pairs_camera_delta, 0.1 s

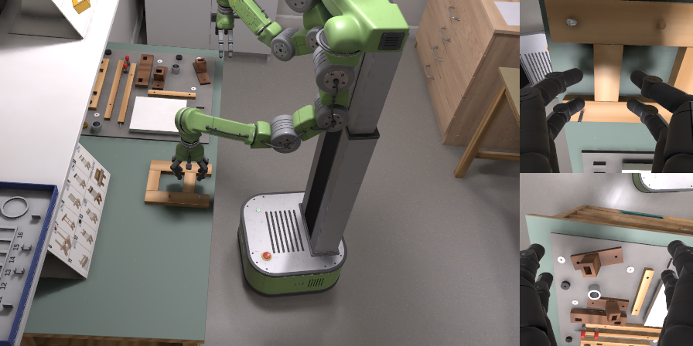R -145 -518 2267, -10 65 75, 15 76 -63, 126, tips 18 -74 147, 18 74 147, -18 74 147, -18 -74 147. L -241 0 1961, -10 65 75, -100 -6 -8, 50, tips 18 33 146, 18 -33 147, -18 -33 147, -18 33 147. Base. Camera 1579, 10 -65 -76

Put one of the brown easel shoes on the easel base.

R: position x=+0 y=+0 z=+0 rotation rx=+0.0 ry=+0.0 rz=+0.0 | L: position x=+3 y=-2 z=-15 rotation rx=+0.5 ry=-3.2 rz=-3.8 grip=+1 thumb thumb_x=+0 thumb_y=+1 thumb_z=+0 index index_x=+0 index_y=-1 index_z=+0 middle middle_x=+0 middle_y=-1 middle_z=+0 ring ring_x=+0 ring_y=+0 ring_z=+0 | base forward=+0 left=+0 turn_left=+0.0
